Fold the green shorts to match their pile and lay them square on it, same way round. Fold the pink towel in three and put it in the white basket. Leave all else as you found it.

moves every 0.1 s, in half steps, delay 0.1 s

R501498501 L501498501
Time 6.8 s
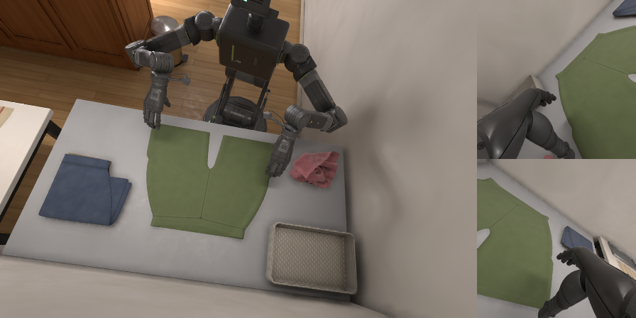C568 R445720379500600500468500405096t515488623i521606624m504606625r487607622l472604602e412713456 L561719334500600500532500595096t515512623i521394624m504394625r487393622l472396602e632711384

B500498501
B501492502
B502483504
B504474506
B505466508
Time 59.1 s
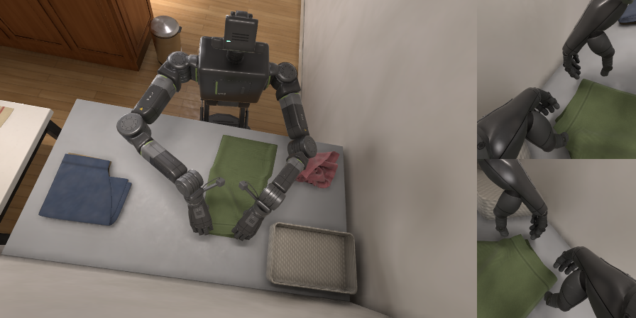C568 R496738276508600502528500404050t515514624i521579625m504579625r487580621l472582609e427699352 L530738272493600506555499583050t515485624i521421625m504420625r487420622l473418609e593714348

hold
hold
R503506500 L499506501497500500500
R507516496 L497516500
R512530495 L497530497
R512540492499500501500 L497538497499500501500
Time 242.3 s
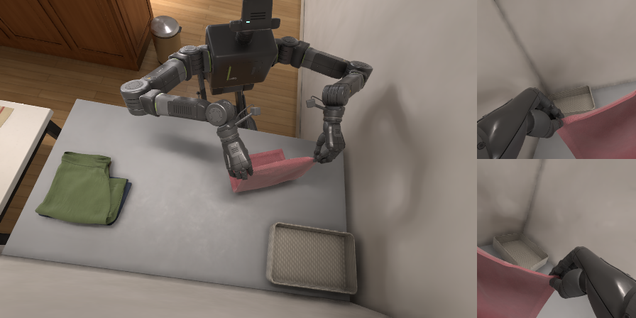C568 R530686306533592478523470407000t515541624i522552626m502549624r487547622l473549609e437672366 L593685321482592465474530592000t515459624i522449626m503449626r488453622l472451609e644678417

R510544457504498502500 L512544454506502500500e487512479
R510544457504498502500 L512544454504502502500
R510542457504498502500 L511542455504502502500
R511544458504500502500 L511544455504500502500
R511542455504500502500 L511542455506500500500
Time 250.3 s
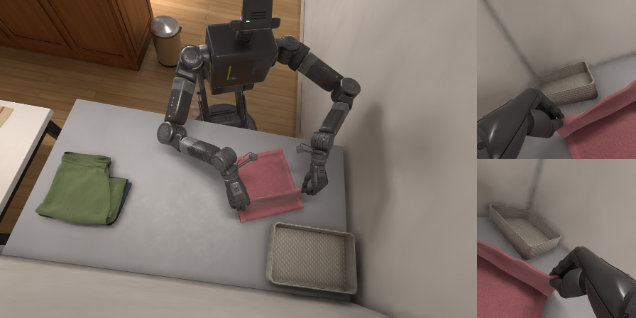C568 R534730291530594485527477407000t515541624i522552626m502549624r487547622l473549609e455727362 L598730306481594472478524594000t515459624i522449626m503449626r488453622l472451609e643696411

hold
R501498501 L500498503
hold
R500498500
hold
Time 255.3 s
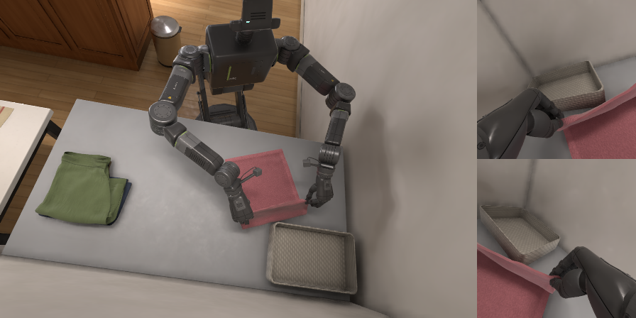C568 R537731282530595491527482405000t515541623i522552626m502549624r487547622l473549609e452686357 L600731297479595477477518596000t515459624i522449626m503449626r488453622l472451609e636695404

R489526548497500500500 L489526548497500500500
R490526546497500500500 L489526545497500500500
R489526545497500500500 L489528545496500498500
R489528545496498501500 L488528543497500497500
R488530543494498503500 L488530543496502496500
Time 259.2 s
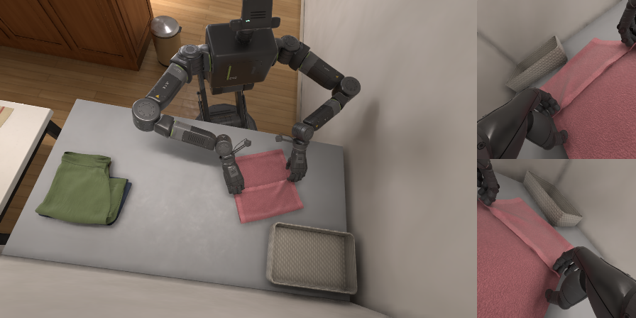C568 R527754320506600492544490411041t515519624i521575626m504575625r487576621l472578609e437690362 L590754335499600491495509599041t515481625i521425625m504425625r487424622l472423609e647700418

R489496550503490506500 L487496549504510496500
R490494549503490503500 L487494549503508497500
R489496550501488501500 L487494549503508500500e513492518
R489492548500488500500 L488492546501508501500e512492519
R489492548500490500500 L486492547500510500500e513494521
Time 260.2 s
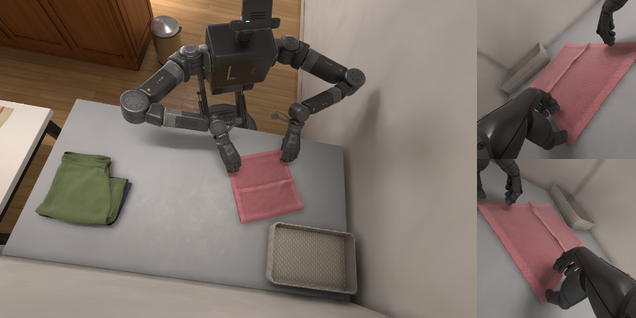C568 R522751343504600494560493420041t515519624i521575626m504575625r487576621l472578609e428687367 L583751358500600494510506599041t515481625i521425625m504425625r487424622l472423609e653698427

R496490528500494500500 L491492529500506500500
R498494515 L496494517
hold
hold
hold
R499504501 L499504501
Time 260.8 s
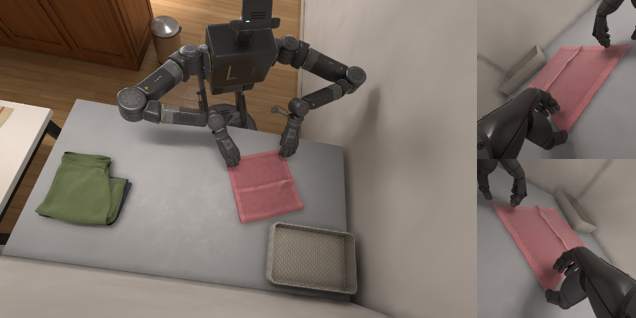C568 R521750348504600495562493422041t515519624i521575626m504575625r487576621l472578609e425687369 L582750362499600494513506599041t515481625i521425625m504425625r487424622l472423609e654697429

R500510500 L499510501
R500518500 L499518501
R500520500501500501500e509504495 L500520500
R500524500 L500524500
R500522500 L499524501
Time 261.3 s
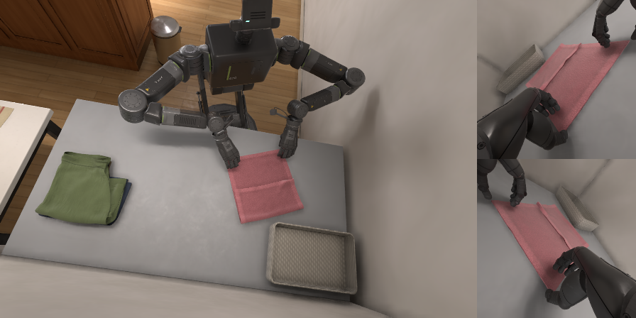C568 R521754348503600495562494422041t515519624i521575626m504575625r487576621l472578609e426689369 L582753362499600494513506599041t515481625i521425625m504425625r487424622l472423609e654699429

R500522500 L499520501
R500514500 L499514501
hold
hold
hold
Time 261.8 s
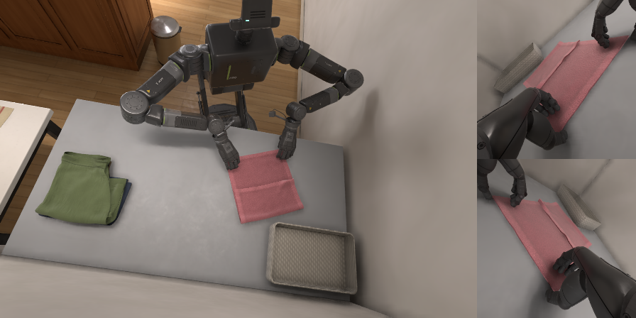C568 R521757348503600495563494422041t515519624i521575626m504575625r487576621l472578609e427690368 L582757362499600494513506599041t515481624i521425625m504425625r487424622l472423609e654701429

Rt500503500i500497500m500497500r500498500l500496500 Lt501497500i500503500m500503500r500503500l500502500
Rt500505500i500494500m500495500r500495500l500494500 Lt500495500i500505500m500505500r500505500l500504500
Rl500494500 Li500505500m500505500r500505500l500504500
Ri500494500m500495500r500496500l500494500 Lt500495500i500505500m500505500r500505500l500504500
Rt501505500i500494500m500495500r500496500l500495500 Lt501495500i500505500m500505500r500505500l500505500
Ri500494500m500495500r500496500l500495500 Lt501494500i500505500m500505500r500505500l500505500
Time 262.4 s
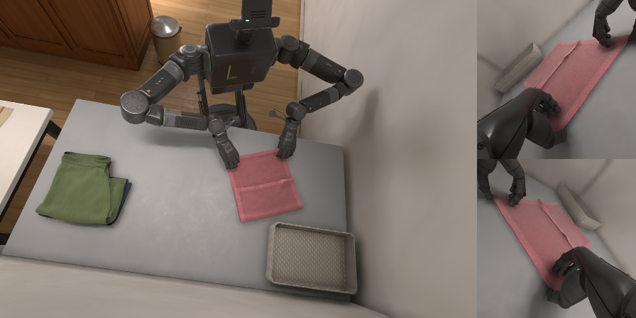C568 R521757348503600495563494422034t514521624i521569626m504570625r487570621l472570609e427690368 L581757362499600494513506599034t514479625i521431625m504430625r487430622l472428609e654701429

Rt500505500i500493499m500495500r500496500l500495500 Li500505500m500506500r500505500l500505500
Rt500506500i500493499m500495500r500496500l500495500 Lt500494500i500506500m500506500r500506500l500506500
Rt500506500i500493500m500495500r500496500l500495500 L501506501500498500500t500493500i500506500m500506500r500506500l500506500
Rt500506500m500495500r500496500l500495500 Lt500493500i500506500m500506500r500506500l500506500
Rt500507500i500494500m500495500r500496500l500495500 Lt500492499i500507499m500506499r500506500l500506500
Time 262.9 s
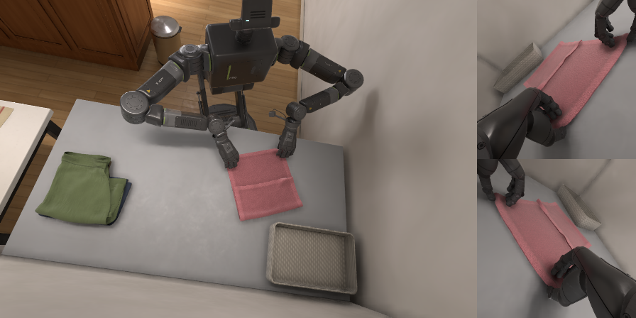C568 R521757348504600495563494422021t515525625i521561626m504563625r487564621l472562609e427690368 L581757362499600494513506599021t515474625i521438626m504438626r487439622l472437609e654701429

Rt500507500i500492499m500495500r500496500l500495500 Lt500492499i500507499m500506499r500506500l500506500
Rt500507500i500492499m500495500r500496500l500495500 Lt500493500i500506500m500506500r500506500l500506500
Rt500507500i500492499m500494500r500496500l500495500 L501504501t500495500i500506500m500505500r500506500l501506500
Rt500507500i500492499m499494500r500495500l500495500 Lt500494500i500507499m500506500r500506500l501506500
Rt501508499i499493498m499494499r500495500l501495500 Lt500492499i500507498m500501499r500505499l500505500
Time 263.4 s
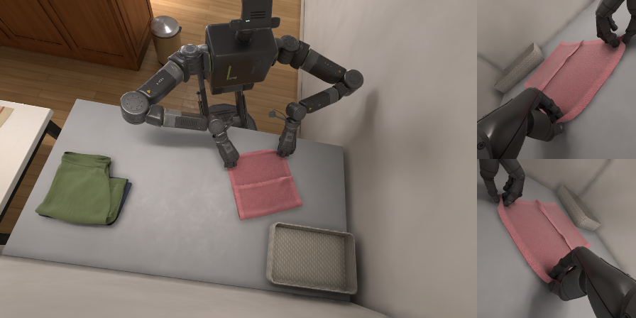C568 R521757347504600495563493422006t514534625i522554626m505556626r487558621l472554609e427690368 L581757362499600493513507599005t515466625i521446626m504445626r487448622l472446610e654702429

Rt501507499i499496499m500498499r500495500 Lt501495499i499504499m500502499
Rt502520493i498488495m501494497r500493500 Lt502479493i498512496m500507497
R496506501503500500500t504534484i498480491m501490495r500494500l500499500 Lt504466484i497520491m501512495
Rt506544475i497474487m501487493 Lt506457476i497525488m501514493
Lm501514493
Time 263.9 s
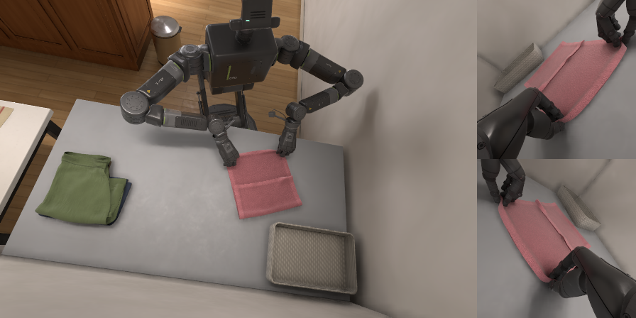C568 R521757347504600495563494422001t514536626i521552626m504553625r487548622l473549609e427690368 L581757362499600493513507599002t515464625i521449626m504446626r487453621l472451610e654702428

hold
hold
R497494500501504501500 L504494502
R497480497503506500500 L506480500503498503500t506457476m501515493
R500462492503508497500 L507462493501494504500i496524488
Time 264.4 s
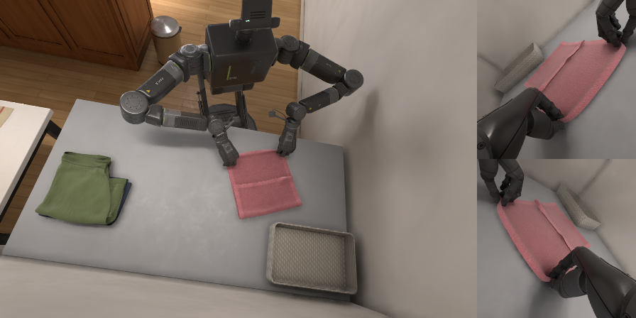C568 R521756347504600496562494421000t515538625i522553626m506553625r487547621l473549609e427690368 L581756362499600494512506599000t515463625i522449626m504446626r487453621l472451610e654702428

R501448486504510496500t506542476m499488494 L508448488503492506500e500468500
R502444482504512496500 L508444482503492506500i496525487m504514493
R501446477504512496500 L508446476504492507500t505458476
R504452472506510497500 L510452472505492506500
R505452466507510496500i496473486 L512452465505492506500
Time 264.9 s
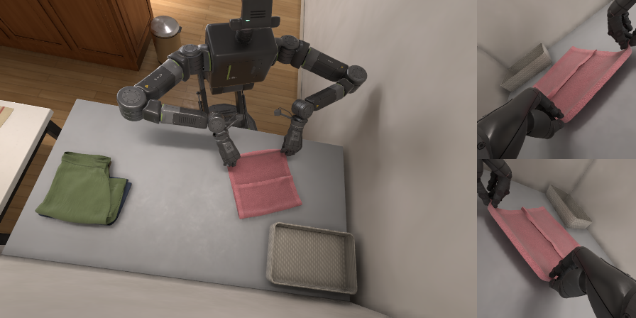C568 R522744343507600499554496416000t514538625i522553626m502551625r487547621l473549609e427685369 L583744357494600496505504600000t515461625i522449626m502451625r487453621l472451610e654695429

R506454462507510496500t507543476 L512454462505492506500
R508458458507508496500 L514458458505490506500
R510466457507508499500e519480491 L514464455505490506500
R510472454507508499500e523478490 L514472453505492506500
R510478451509510498500e526486487 L515478451505492506500e483486475
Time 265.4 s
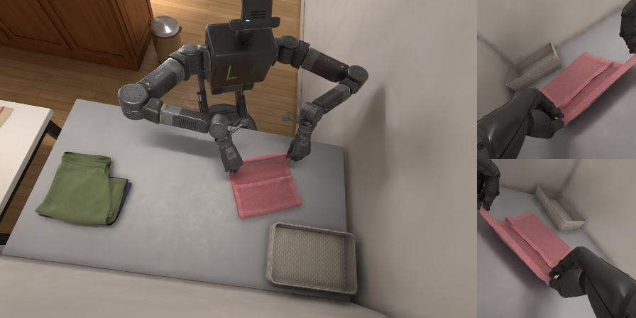C568 R524734332510599506547500412000t515539625i523553627m502551625r487547621l473549609e430680368 L586734347488599501498499600000t515461625i522449626m502451625r487453621l472451610e651691424

R511480447510508499500 L516480448508492506500
R511484447510508499500 L514482447508492506500
R512488444510508499500 L513490445508492506500
R512494444510508499500 L514496444508492503500
R513500445511506501500 L516500446510494502500
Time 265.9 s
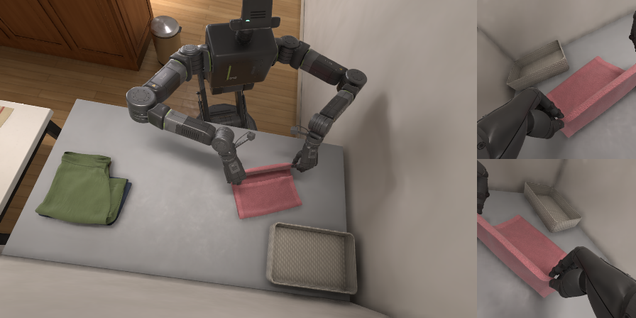C568 R528731319511598514541508409000t515539625i523553627m502551625r487547621l473549609e437678364 L590731333483598507491492599000t515461625i522449626m502451625r487453621l472451610e647689417

R513510445510504502500 L514510447510494502500
R511518447508504503500 L513518448510496502500
R511526450510504505500 L514524450510496502500
R511528452510504505500 L514528453510496502500
R512532457510502505500 L511534458510496499500
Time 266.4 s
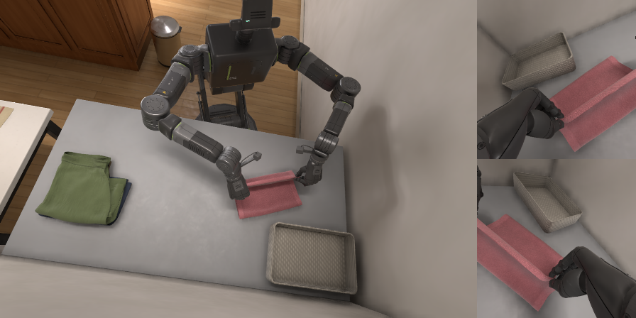C568 R532736304509597524537519409000t514538625i523553626m502551625r487547621l473549609e451682358 L594736318480597516487481597000t515461625i522449626m502451625r487453621l472451610e637691405

R511536461507502505500 L509536462509498498500e460510464
R509542465507502505500 L509542465507500499500e460512464
R506546468505502506500 L508544466507500499500
R506546471505500506500 L507548469507500499500
R507546475504500504500 L506544471506500497500
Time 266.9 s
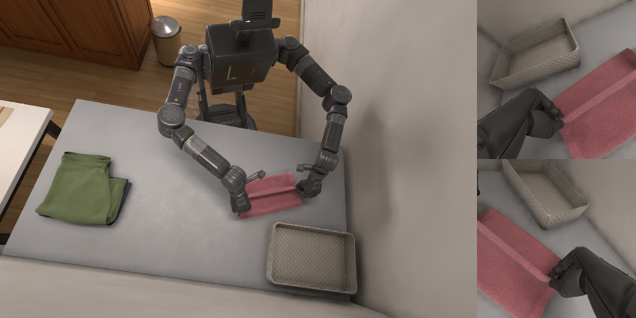C568 R534747295505595530535527410000t514538625i523553626m501551625r487547621l473549609e463689355 L596747309480595524486473595000t515461625i522449626m502451624r487453621l472451610e627695397

R505536482504500504500 L505538479506500497500
R503528489 L504526486
L503514495501500499500
R499504501
R499498501500500500500 L500498503
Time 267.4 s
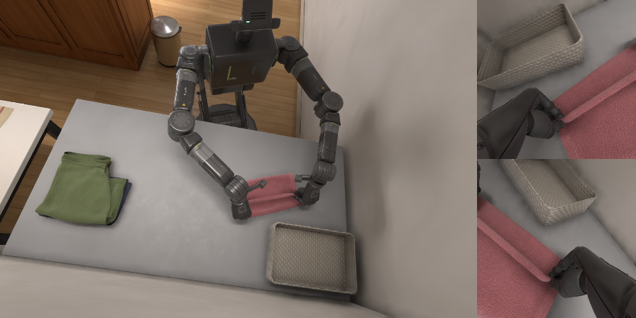C568 R535753292503595532534529411000t514538625i523553626m501551625r487547621l473549609e469692354 L597753306481594527486470594000t515461625i522449626m502451624r487453621l472451610e621698393

R499498501
hold
hold
R500496497 L501498499
R502496493 L502496496
R503496489 L500496494
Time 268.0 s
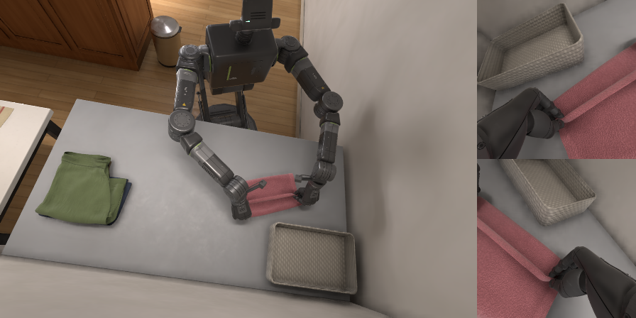C568 R535753292503595532534529411000t514538625i523553626m501551625r487547621l473549609e470693354 L598753305481595527486470595000t515461625i522449626m502451624r487453621l472451610e620698393

R502498487 L500496494
R501496489 L502496493
R502496490 L503496495
hold
hold
